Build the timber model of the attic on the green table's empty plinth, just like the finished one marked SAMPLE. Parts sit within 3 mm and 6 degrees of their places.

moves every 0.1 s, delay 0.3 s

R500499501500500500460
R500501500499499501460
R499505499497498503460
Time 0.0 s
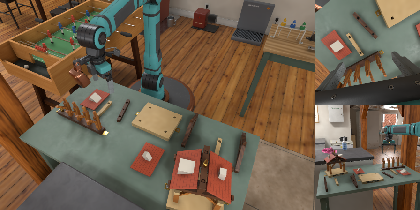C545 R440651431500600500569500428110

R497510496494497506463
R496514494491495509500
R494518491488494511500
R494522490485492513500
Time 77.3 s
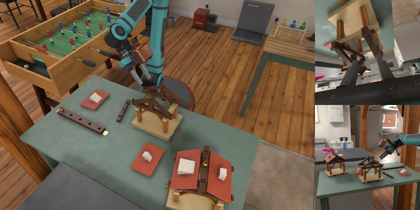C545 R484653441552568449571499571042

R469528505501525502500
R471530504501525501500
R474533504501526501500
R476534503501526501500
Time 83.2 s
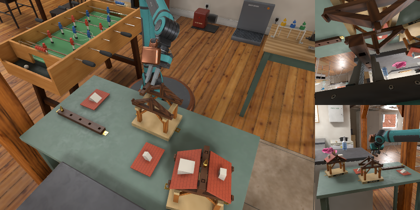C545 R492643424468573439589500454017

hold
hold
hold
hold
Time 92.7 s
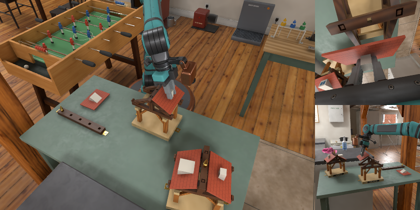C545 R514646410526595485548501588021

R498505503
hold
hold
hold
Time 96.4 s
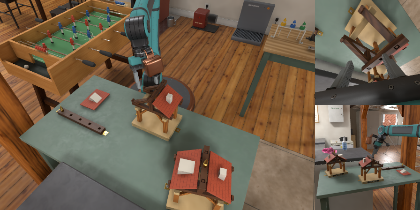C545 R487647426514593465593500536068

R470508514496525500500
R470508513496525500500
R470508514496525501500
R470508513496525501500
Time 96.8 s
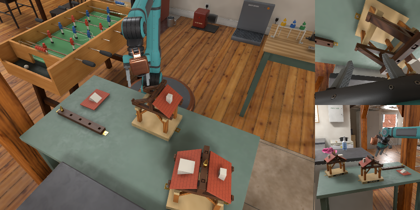C545 R477650429503591458600500507068

R470508514496525502500
R470508514496525502500
R470508514497525502500
R470509514497526502500
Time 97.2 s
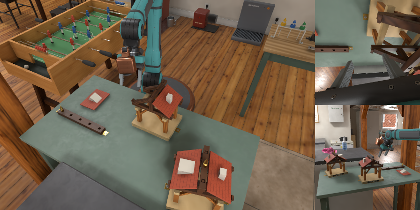C545 R466653434489589455597499475068

R470508514497526503500
R470508515497525503500
R470508515497525503500
R470508515497525503500
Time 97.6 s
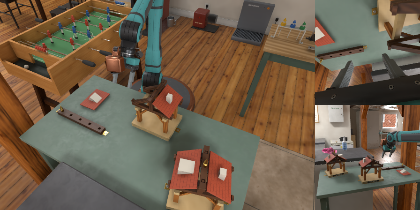C545 R457656438476587456587499452068

R470509516497525503500
R470509516497525504500
R471510516498525504500
R471510516498526504500
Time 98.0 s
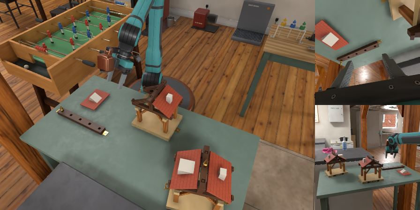C545 R446659443461584463568499426068

R472511516499526504500
R473513516499525504500
R474514516499525504500
R474515516499525504500
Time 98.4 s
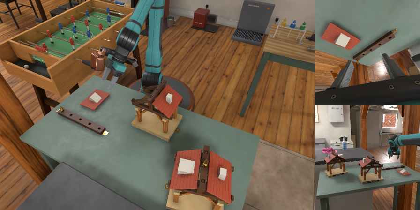C545 R436663448448582475543499410068

R475515516500526504500
R476517515500525504500
R478519515500525505500
R479520515501525505500
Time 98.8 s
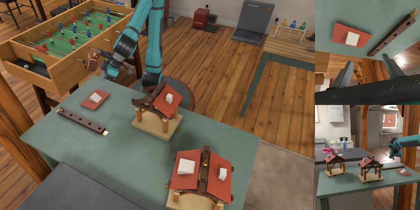C545 R428667453441580488520499402068

R481522515501526505500
R483523513501525504500
R485525512501525504500
R488525511501523503500
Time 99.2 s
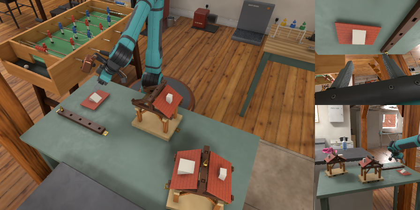C545 R421674457436577505491500400068

R491525510502520503500
R493522508501514502500
R495518505501508501500
R497511503500504501500
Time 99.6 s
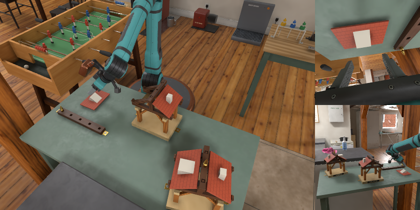C545 R415683461438574526461500408068

hold
hold
hold
hold
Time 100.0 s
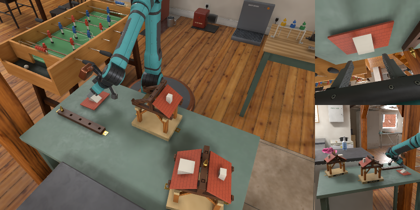C545 R414688462439573531455500411068

R498507502
R496514504
R493522506501500499500
R492524506
R492521505
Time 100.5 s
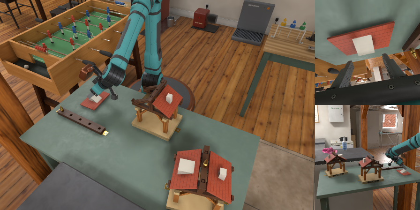C545 R414690463439573531455500411068

R495515504
hold
hold
R500500501
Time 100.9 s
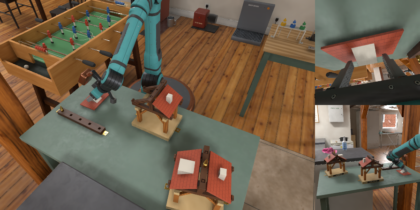C545 R411698464439573532455501411068

R500499501500500500460
R500499501500500500460
R500499501500500500460
R500499501500500500460
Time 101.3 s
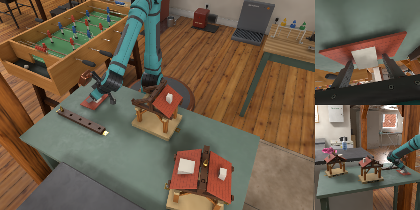C545 R411699464439573532455501411067

R500499501499500501490
R500499501499500501490
R500499501500500500490
R500499501500500500500
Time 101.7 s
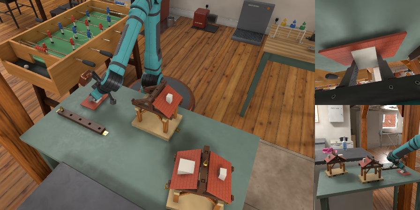C545 R410699464439573532455501411043

hold
hold
hold
hold
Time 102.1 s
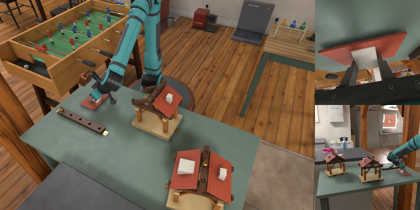C545 R410699464439573531454500411043

R500492500
R501484500
R507473498499500498500
R515465495498500496500
R528460489496501494500
R541458483495501492500
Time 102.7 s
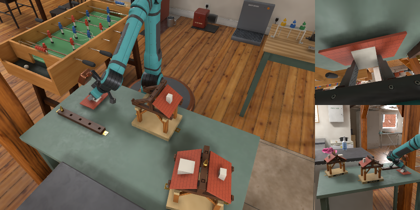C545 R410696464439573531455500411043

R550459479495501490500
R555460477494500488500
R557462476494500488500
R558463475494501488500
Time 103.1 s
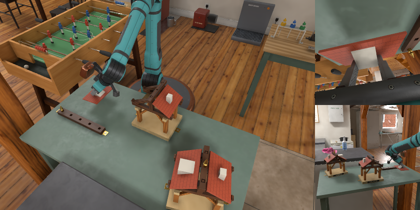C545 R420683460444578529454500411043

R559463475494501488500
R559463475494501488500
R559463475494501488500
R559463475494501488500
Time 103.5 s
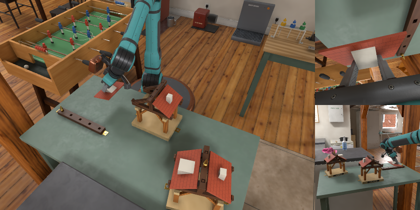C545 R441670451456587523453500412043

R560464475494501488500
R559465475494500488500
R555469477494500488500
R549476479495501490500
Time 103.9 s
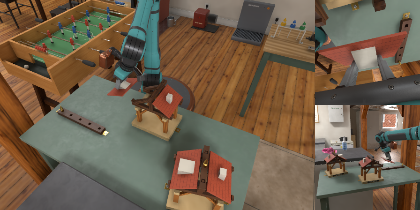C545 R458659443466593518453500412043

R539491484496501492500
R529505488
R518513492
R511515496499500499500
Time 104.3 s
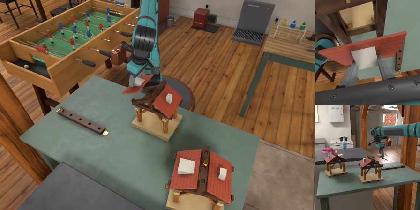C545 R475650436478597512452500412043

R505510499
R502505501
hold
hold
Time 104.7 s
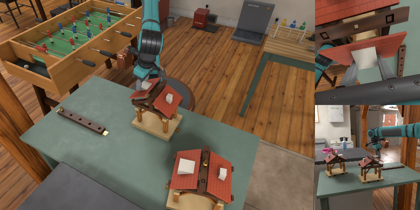C545 R481654433481598511452500412043

hold
R501502500
R502506500500499499500
R503510500
R503511500
